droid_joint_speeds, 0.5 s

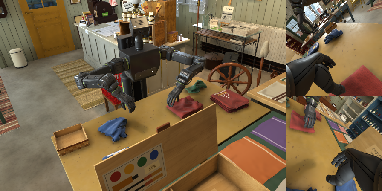R joints 97 75 -80 95 105 -72 -20, 517 -356 192, -1 0 -100, 76 65 -1, 31, tips 13 17 104, 18 61 105, 3 62 105, -10 61 102, -23 63 92. L joints 81 28 -79 95 98 -63 -25, 492 -18 87, 0 0 -100, -4 100 0, 60, tips 12 -3 104, 17 -75 106, 3 -76 105, -11 -76 102, -23 -77 91. Torso joints 609. Base. Camera 1461 -759 888, -76 40 -52, 51 86 -8

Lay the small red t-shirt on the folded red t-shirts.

[0.00, 0.00, 0.00, 0.00, 0.00, 0.00, 0.00, 0.61, 0.000, 0.000, 0.000, 0.000, 0.000, 0.000, 0.000, 0.000, 0.000, 0.000, 0.000, 0.000, 0.000, 0.000, 0.000, -0.08, 0.00, -0.03, -0.02, -0.06, 0.06, -0.04, 0.25, 0.000, 0.000, 0.000, 0.000, 0.000, 0.000, 0.000, 0.000, 0.000, 0.000, 0.000, 0.000, 0.000, 0.000, 0.000, 0.000, 0.000, 0.000, 0.000]
